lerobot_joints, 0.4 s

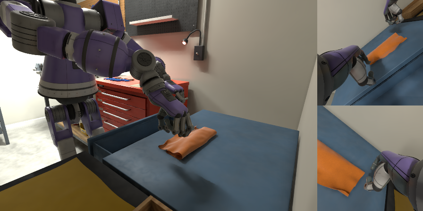R joints 81 12 -93 60 44 -53 61, 609 -10 933, 0 0 -100, 100 7 0, 15, tips 18 26 106, 17 68 107, 6 44 74, -10 40 66. L joints 24 54 -40 115 12 -48 51, 455 221 926, 25 -3 -97, -96 13 -25, 15, tips 17 -26 106, 17 -68 108, 6 -44 74, -10 -40 66. Torso joints 532. Base. Camera 865 -380 1156, -62 73 -28, 76 65 1
{"right_j1.pos": 80.7, "right_j2.pos": 11.6, "right_j3.pos": -92.7, "right_j4.pos": 59.6, "right_j5.pos": 44.4, "right_j6.pos": -53.0, "right_j7.pos": 61.2, "right_grip.pos": 16, "right_thumb_x.pos": 17.6, "right_thumb_y.pos": 25.6, "right_thumb_z.pos": 106.1, "right_index_x.pos": 17.4, "right_index_y.pos": 68.2, "right_index_z.pos": 107.4, "right_middle_x.pos": 6.0, "right_middle_y.pos": 43.5, "right_middle_z.pos": 74.3, "right_ring_x.pos": -9.8, "right_ring_y.pos": 40.3, "right_ring_z.pos": 66.0, "left_j1.pos": 23.8, "left_j2.pos": 54.1, "left_j3.pos": -40.1, "left_j4.pos": 114.8, "left_j5.pos": 12.2, "left_j6.pos": -48.4, "left_j7.pos": 50.8, "left_grip.pos": 16, "left_thumb_x.pos": 17.0, "left_thumb_y.pos": -25.6, "left_thumb_z.pos": 106.2, "left_index_x.pos": 17.1, "left_index_y.pos": -67.7, "left_index_z.pos": 108.1, "left_middle_x.pos": 6.5, "left_middle_y.pos": -43.8, "left_middle_z.pos": 73.8, "left_ring_x.pos": -9.9, "left_ring_y.pos": -40.0, "left_ring_z.pos": 65.9, "t1.pos": 532.5, "forward.pos": 0.0, "left.pos": 0.0, "turn_left.pos": 0.0}

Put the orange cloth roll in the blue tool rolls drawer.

{"right_j1.pos": 79.9, "right_j2.pos": 10.2, "right_j3.pos": -92.9, "right_j4.pos": 57.7, "right_j5.pos": 44.2, "right_j6.pos": -52.3, "right_j7.pos": 61.3, "right_grip.pos": 16, "right_thumb_x.pos": 17.7, "right_thumb_y.pos": 25.2, "right_thumb_z.pos": 106.1, "right_index_x.pos": 17.4, "right_index_y.pos": 68.1, "right_index_z.pos": 107.4, "right_middle_x.pos": 6.0, "right_middle_y.pos": 43.6, "right_middle_z.pos": 74.4, "right_ring_x.pos": -9.8, "right_ring_y.pos": 40.3, "right_ring_z.pos": 66.1, "left_j1.pos": 49.9, "left_j2.pos": 39.0, "left_j3.pos": -49.5, "left_j4.pos": 81.3, "left_j5.pos": 35.0, "left_j6.pos": -51.3, "left_j7.pos": 29.4, "left_grip.pos": 16, "left_thumb_x.pos": 17.0, "left_thumb_y.pos": -25.3, "left_thumb_z.pos": 106.5, "left_index_x.pos": 17.0, "left_index_y.pos": -68.2, "left_index_z.pos": 108.1, "left_middle_x.pos": 6.5, "left_middle_y.pos": -43.8, "left_middle_z.pos": 73.9, "left_ring_x.pos": -9.9, "left_ring_y.pos": -40.0, "left_ring_z.pos": 66.0, "t1.pos": 533.2, "forward.pos": 0.2, "left.pos": 0.1, "turn_left.pos": 0.0}
